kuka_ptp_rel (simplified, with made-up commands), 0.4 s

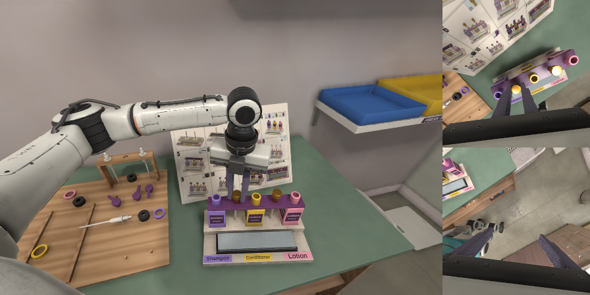R joints 17 116 10 112 -55 104 -155, 297 -412 387, 0 0 -100, 0 -100 0, 128. L joints 81 35 -78 100 84 -97 74, 461 143 159, 0 0 -100, 18 -98 0, 24. Torso joints 395. Base. Head 26 38. Camera 148 38 577, 71 34 -62, 44 -90 0

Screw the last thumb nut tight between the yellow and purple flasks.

L: PTP_REL {A1 0.08, A2 -0.03, A3 0.07, A4 -0.04, A5 0.11, A6 -0.12, A7 0.06}
L: GRIP(54.2)
